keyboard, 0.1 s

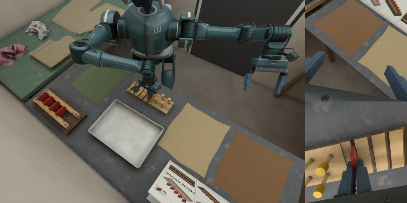R -41 716 455, 0 100 1, -82 0 57, 5. L 427 526 346, -8 74 -67, -99 0 12, 110. Base. Camera 1576, -3 87 49, 100 4 0

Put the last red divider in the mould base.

R> a8 r10 s3 x5
